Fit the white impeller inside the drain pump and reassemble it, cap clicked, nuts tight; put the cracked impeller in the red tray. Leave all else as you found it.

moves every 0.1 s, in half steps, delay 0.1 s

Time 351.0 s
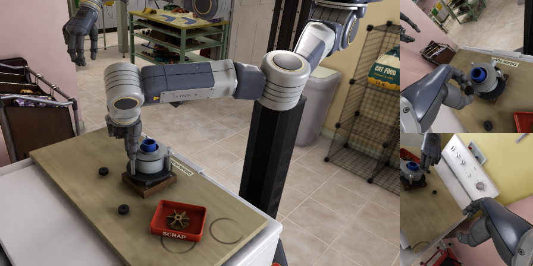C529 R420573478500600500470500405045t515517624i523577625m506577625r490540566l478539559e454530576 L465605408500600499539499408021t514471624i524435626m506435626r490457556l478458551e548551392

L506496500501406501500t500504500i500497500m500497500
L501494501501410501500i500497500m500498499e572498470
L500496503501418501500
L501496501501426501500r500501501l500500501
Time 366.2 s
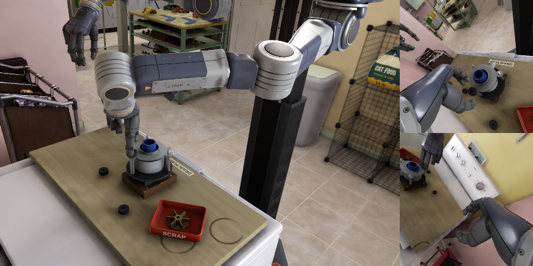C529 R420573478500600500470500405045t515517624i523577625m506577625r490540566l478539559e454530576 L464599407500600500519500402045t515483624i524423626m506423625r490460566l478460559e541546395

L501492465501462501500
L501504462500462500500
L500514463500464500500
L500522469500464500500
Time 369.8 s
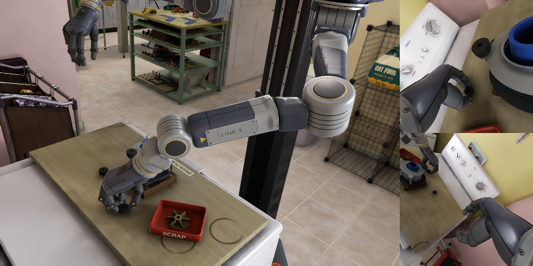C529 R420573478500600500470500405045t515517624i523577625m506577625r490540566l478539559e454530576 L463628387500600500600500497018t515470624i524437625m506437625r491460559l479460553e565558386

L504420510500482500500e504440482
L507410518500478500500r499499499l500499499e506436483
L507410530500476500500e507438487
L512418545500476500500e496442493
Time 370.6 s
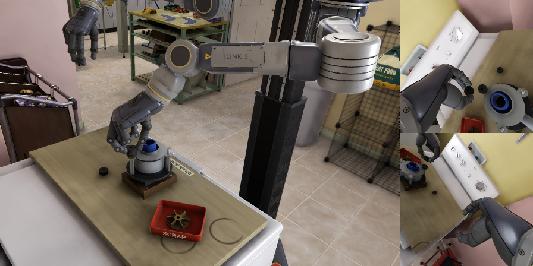C529 R420573478500600500470500405045t515517624i523577625m506577625r490540566l478539559e454530576 L467597406500600499595500531018t515470624i524437625m506437625r490458556l478458551e564534383

L519498592500474500500e453494516
L517512588501476501500e448504519
L516520578503480500500e448510521
Re497502497 L513522555501484499500e459516519
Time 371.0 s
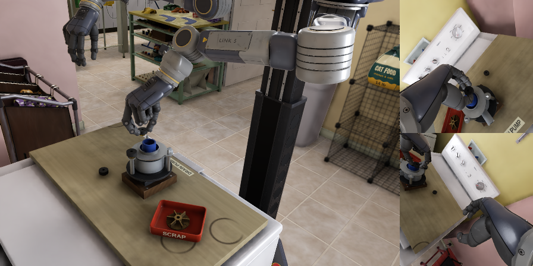C529 R420573478500600500470500405045t515517624i523577625m506577625r490540566l478539559e454530576 L470598425500600500588500547018t515470624i524437625m506437625r490458556l478458551e553534387

L510518532500490500500e470514516
Re497500497 L507510516e489510506
Le497506503
hold
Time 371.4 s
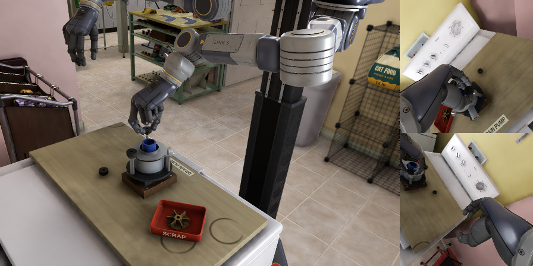C529 R420573478500600500470500405045t515517624i523577625m506577625r490540566l478539559e453530576 L471601430500600500586500551018t515470624i524437625m506437625r490458556l478458551e550536389

hold
hold
L503498500500498500500
L503502500500502500500
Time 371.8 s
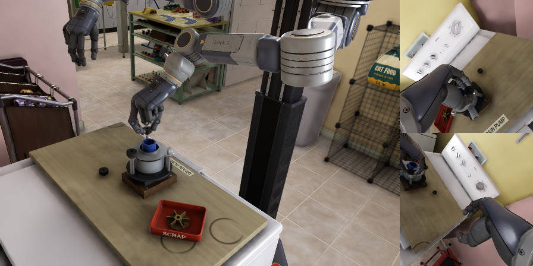C529 R420573478500600500470500405045t515517624i523577625m506577625r490540566l478539559e454530576 L471601430500600500586500552018t515470624i524437625m506437625r490458556l478458551e550537389

L504506501500512500500
L504508501500520500500
L504506501500526500500
L504506499500532500500
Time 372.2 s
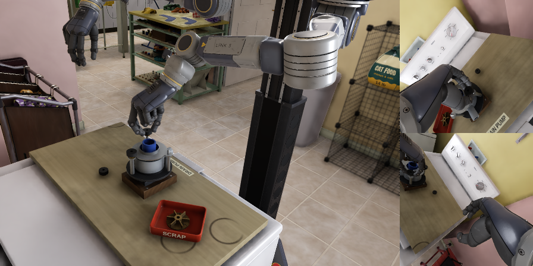C529 R420573478500600500470500405045t515517624i523577625m506577625r490540566l478539559e454530576 L471603430500600499592500539018t515470624i524437625m506437625r490458556l478458551e552537387

L503506500501536501500e527496487
L503506500501536501500
L503504500500536500500
L503504500500536500500e516488493
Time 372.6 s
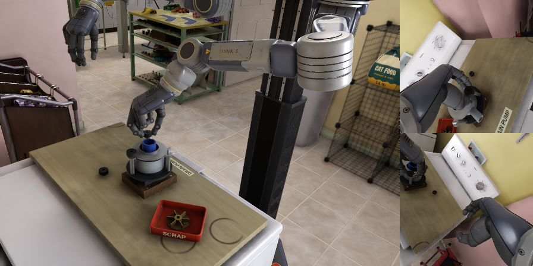C529 R420573478500600500470500405045t515517624i523577625m506577625r490540566l478539559e454530576 L471604430500600500599500513018t515470624i524437625m506437625r490458556l478458551e558536385

L504502499500536500500
L503500500501528501500
hold
hold
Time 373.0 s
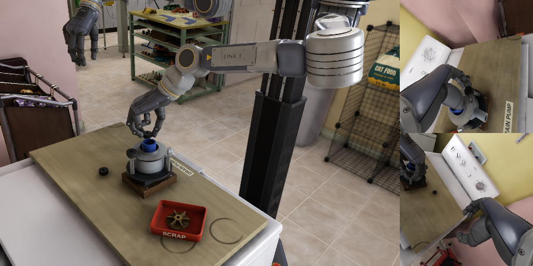C529 R420573478500600500470500405045t515517624i523577625m506577625r490540566l478539559e454530576 L471605430500600500600500493018t515470624i523438625m506438624r490458556l478458551e560535384

hold
hold
L504500501500526500500
L504500501500550500500
L503500500500558500500t500493499i500504499m500502500r500499500
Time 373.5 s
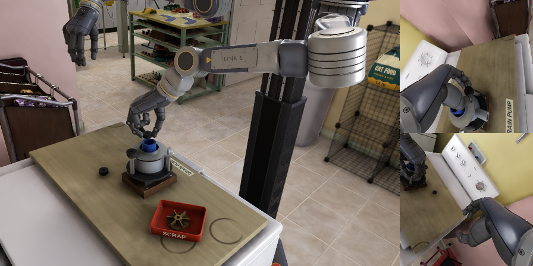C529 R420573478500600500470500405045t515517624i523577625m506577625r490540566l478539559e454530576 L471605430500600500597500475018t515470624i523438625m506437624r490458556l478458551e561534383

L503500500499562501500t500494499m500501500e500512500
L503500500499564501500
L503500500500566500500t501492498i499504498m500503499e486544509
L503500500500576500500t501491497i499505498
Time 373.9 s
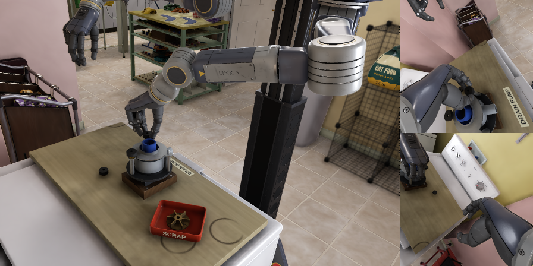C529 R420573478500600500470500405045t515517624i523577625m506577625r490540566l478539559e454530576 L471605430500600500575500433018t515470624i524438625m506437625r490457556l478458551e560540384

L501500499500590500500t501490497
L503500500500596500500e427524540
L501500501500598503500t500491498m500504499
L501500501499598501500e406492561
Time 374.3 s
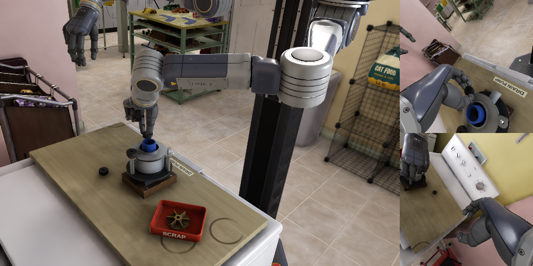C529 R420573478500600500470500405045t515517624i523577625m506577625r490540566l478539559e454530576 L471605430500600500514500401018t516470624i524437625m506437625r490457556l478458551e546546392

L503500500500598500500
L503500500500598500500
L503500500497598500500
L503498500497570500500e442480572
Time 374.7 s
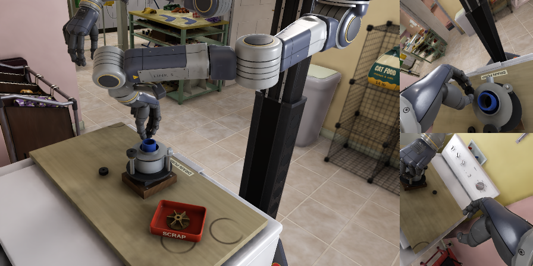C529 R420573478500600500470500405045t515517624i523577625m506577625r490540566l478539559e454530576 L471605430500600501443501418018t516470624i524437625m506438625r490457556l478458551e527544409

hold
L503500500499506501500
hold
hold
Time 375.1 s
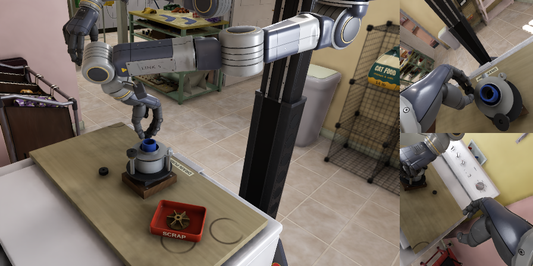C529 R420573478500600500470500405045t515517624i523577625m506577625r490540566l478539559e454530576 L471605430500600502433501426018t516470624i524437625m506438625r490457556l478458551e524542413

L503500500497498500500t499491498m500503499
L503500500497488500500t500496499i500502499m500501499
L504498499499452501500t500501500i500499500m500499500
L504498499500412500500t500502500i500498500m500499500
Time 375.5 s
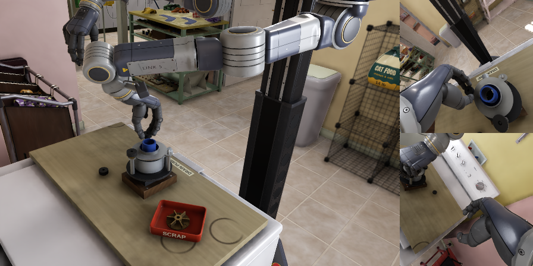C529 R420573479500600500470500405045t515517624i523577625m506577625r490540566l478539559e454530576 L470605430500600500446500416019t515471624i524437625m506437625r490457556l478458551e528543408

L506496497501394501500t500503500i500497500m500497500e589516411
L504494499501392501500t501503500i500497500m500497500
L504494501500390500500e597504433
L503494503500392500500
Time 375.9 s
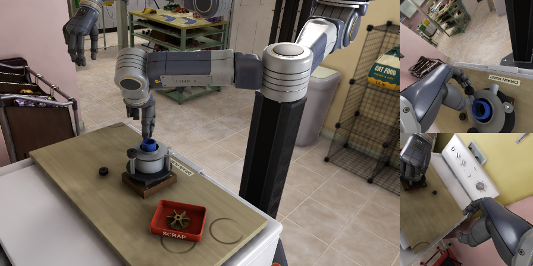C529 R420573478500600500470500404045t515517624i523577625m506577625r490540566l478539559e454530576 L471604430500600500525500403026t516474624i524433625m506433625r490457556l478458551e548545390

L503496503500402503500m500498500r500500503l500501501e575472459
L504496501500414503500t499500500i499499500r500501504l501502505e548442472
L504498499500422500500m500499500r500502507l500502504
L503500500500434500500r500501504l500500504
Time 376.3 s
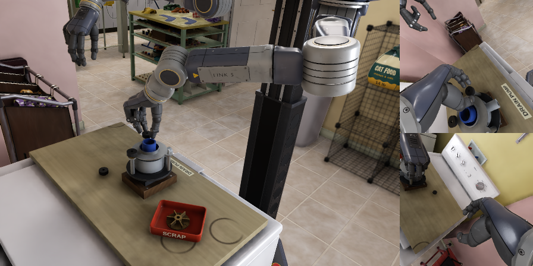C529 R420573478500600500470500405045t515517624i523577625m506577625r490540566l478539559e454530576 L471604430500600499580499440028t515474624i524432625m506432625r490458561l478460554e560535384

L501500501501444501500r500500503l500501504e492430506
L503500500501446501500r500500502l501501504e483442511
L504500501500446500500e487480507
L504500504501442499500r500501502e496526499
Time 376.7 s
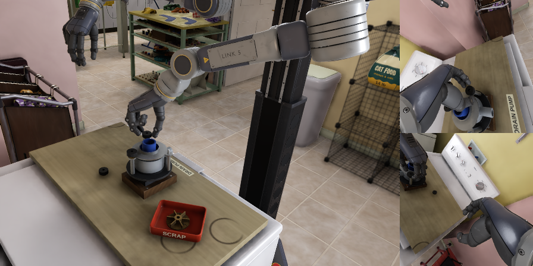C529 R420573478500600500470500405045t515517624i523577625m506577625r490540566l478539559e454530576 L471604430500600499597499478028t515474624i523432625m506432625r490459564l479461559e558523385

L501500501501436501500e494564497
Re499498499 L500500497499434501500e486570503
L501500499499422501500
L503500500500404500500e435536534
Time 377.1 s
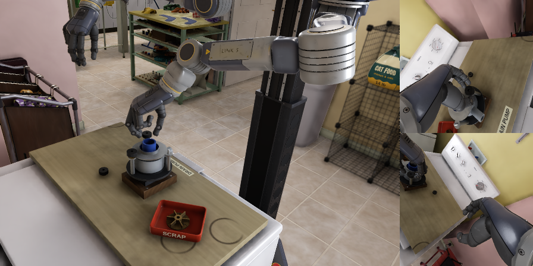C529 R420573478500600500470500405045t515517624i523577625m506577625r490540566l478539559e454530576 L471604430500600500596500530028t515474624i523432625m506432625r490460566l479461559e554536386

L500500500500394500500e418526548
L500504500499394499500
L504502501499424499500e439520547
L506500500499468499500
